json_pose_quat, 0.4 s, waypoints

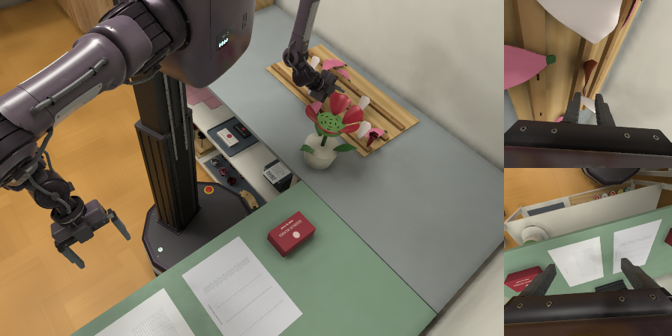R 70 -450 962, 42 0 -91, 42 89 19, 110. L 309 538 840, 58 59 -56, 7 65 76, 23. Base. Camera 507 -615 1822, -25 54 -81, 86 51 8
{"right": {"position": [0.070, -0.450, 0.962], "rotation": [0.209, 0.233, 0.948, 0.050], "gripper": 0.110}, "left": {"position": [0.309, 0.538, 0.840], "rotation": [0.263, 0.159, 0.870, 0.386], "gripper": 0.023}, "base": [0.000, 0.000, 0.000]}

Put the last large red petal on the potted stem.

{"left": {"position": [0.331, 0.558, 0.818], "rotation": [0.261, 0.165, 0.868, 0.389]}}
